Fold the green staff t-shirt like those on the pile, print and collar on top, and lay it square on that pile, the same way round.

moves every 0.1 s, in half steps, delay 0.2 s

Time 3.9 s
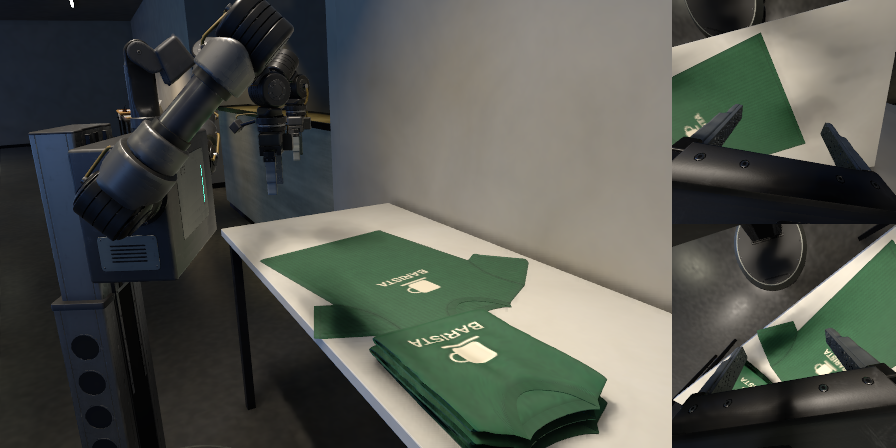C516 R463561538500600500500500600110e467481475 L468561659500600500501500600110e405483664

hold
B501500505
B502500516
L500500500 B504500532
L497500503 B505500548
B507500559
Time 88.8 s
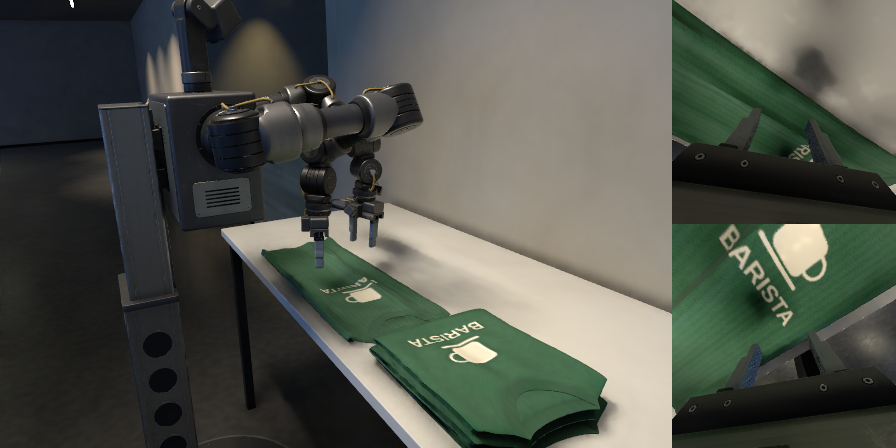C516 R482619566497600495511495401065e531522545 L516619602494600502568505426062e489515640

R470532519506472498504 L507532473498528494500
R474530518504474499500 L508530477498526494500
R479528514504478499500 L505530482499522496503
R484524511504484499500 L503524487499518498500
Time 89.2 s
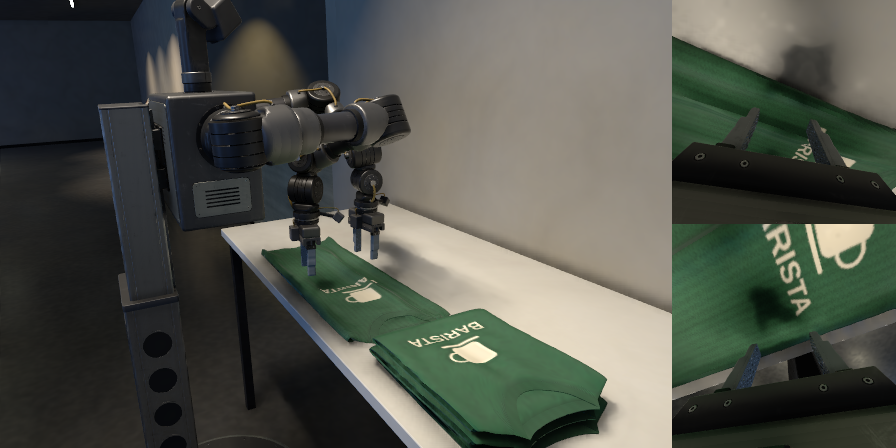C516 R475626570499600498533499406069e526528552 L518627595499600501549502413066e491520635

R490518507504488499500 L502516491499512498500
Re490498509 L501508496499506498500
Le501500496
hold
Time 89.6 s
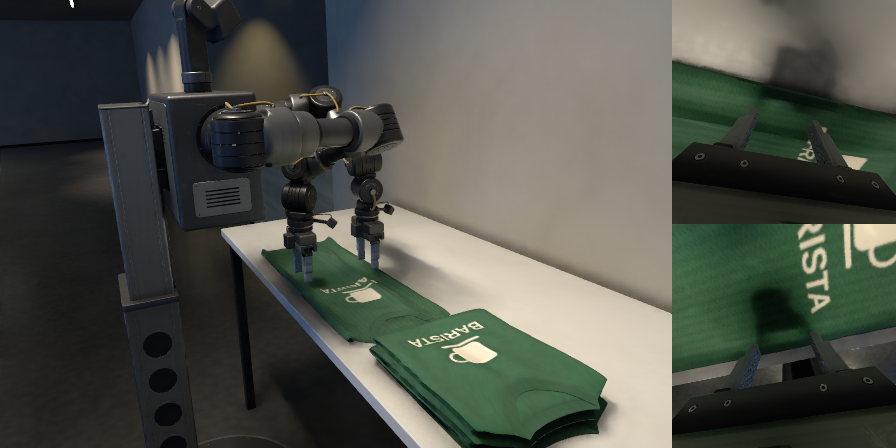C516 R473630572499600500542501409069e523531554 L518631593500600501541501409069e492522633

R500500500500500500500
hold
R500502500 L502502499
R498506501 L502506501
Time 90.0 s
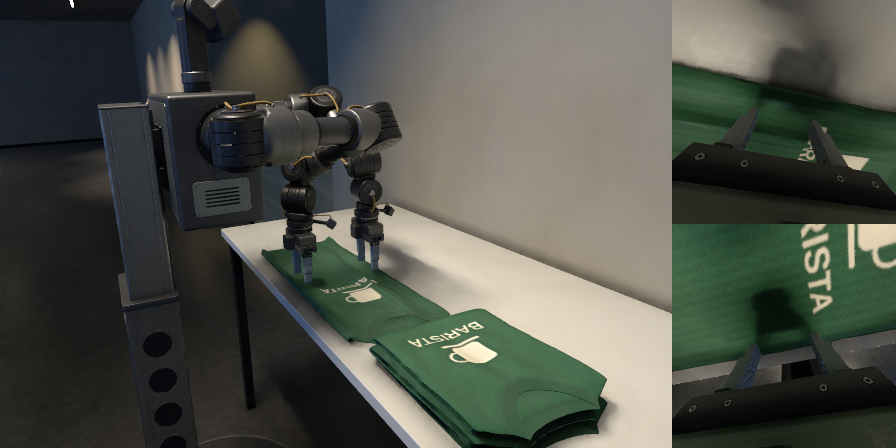C516 R473630572500600500542501409069e523530554 L518631593500600501541501409069e492522633

R499510502 L504508501498500501500
R501512502 L504510501
R502512501498500499500 L504510501
R502512499 L504508501500498500500
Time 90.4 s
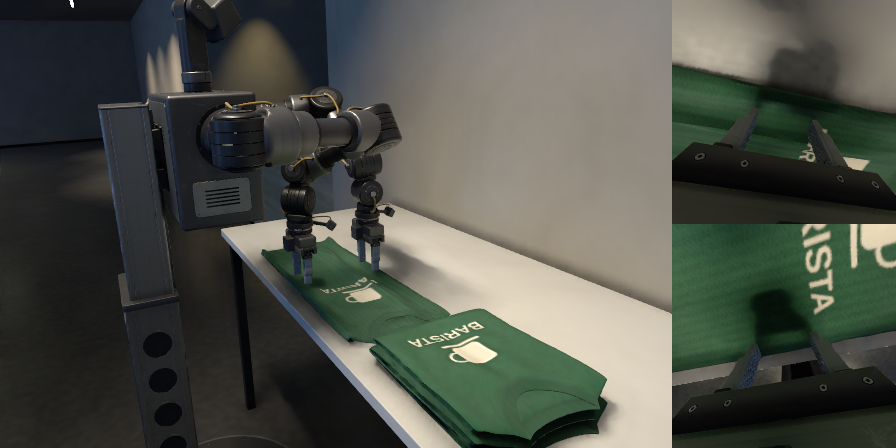C516 R473631572500600500542501409069e523532555 L519632593500600500541500409069e492523633

R500512500 L504508501
R500512500e503520495 L502510501
R500512500e506524492 L500512500
R500512500e504524493 L500512500
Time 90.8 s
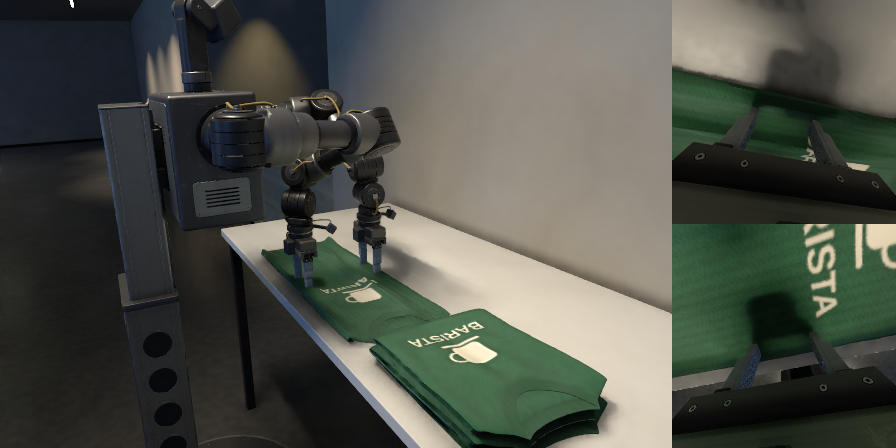C516 R473634572500600499542499409069e522535555 L520634594500600500542500409069e492525632

R500512500e504524493 L500512500
R500510500e500524494 L500510500
R500508500 L500510500
R500508500 L500508500
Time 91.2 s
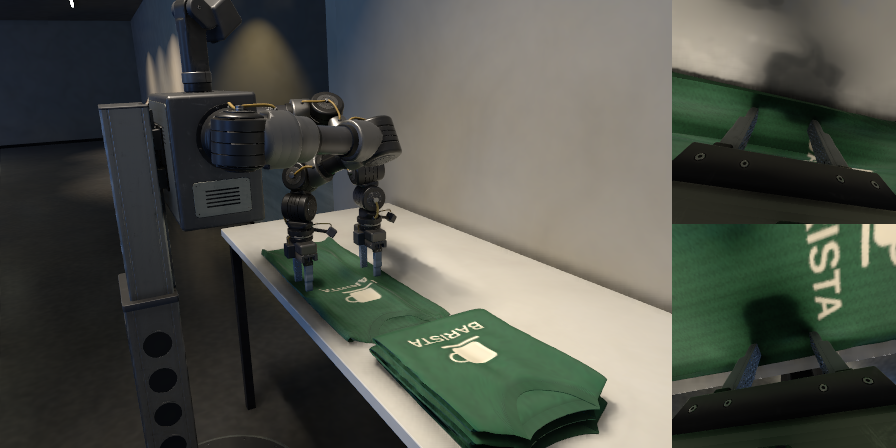C516 R473637572500600499542499409069e523540553 L520637594500600500542500409069e492527632

R500508500 L500508500
R500508500 L500506500e497512505
R500498500 L500498500e502498499
R500498500
